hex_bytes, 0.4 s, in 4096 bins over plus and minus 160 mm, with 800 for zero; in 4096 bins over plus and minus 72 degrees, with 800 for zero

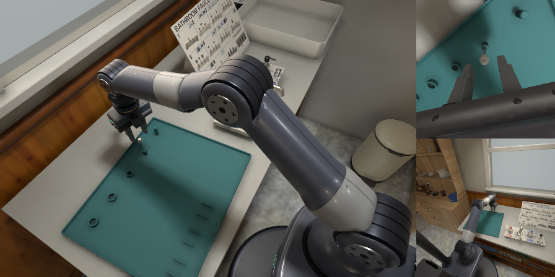R -228 630 483, 0 100 0, 72 0 69, 36. Base. Camera 749, -1 81 59, 100 2 0

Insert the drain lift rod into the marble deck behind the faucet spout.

7F77F990C800800800ACB800800800
